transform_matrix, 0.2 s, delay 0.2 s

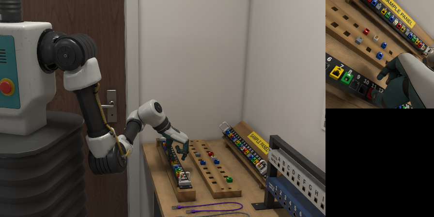R 398 -393 66, 0 -1 -100, 41 -91 1, 11, tips 15 29 123, 15 68 126, 6 43 74, -10 40 66, -22 39 60. Base. Camera -981 -706 677, 93 25 -28, 26 -96 1
matrix: 0.912 0.411 0.004 0.398 0.411 -0.912 -0.008 -0.393 0.000 0.008 -1.000 0.066; gripper: 0.011; thumb: 0.015 0.029 0.123; index: 0.015 0.068 0.126; middle: 0.006 0.043 0.074; ring: -0.010 0.040 0.066; little: -0.022 0.039 0.060
base: 0.000 0.000 0.000

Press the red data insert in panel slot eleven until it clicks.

matrix: 0.908 0.419 -0.001 0.394 0.419 -0.908 -0.001 -0.391 -0.001 0.001 -1.000 0.055; gripper: 0.018; thumb: 0.016 0.022 0.126; index: 0.016 0.068 0.126; middle: 0.006 0.044 0.073; ring: -0.010 0.040 0.065; little: -0.021 0.039 0.060
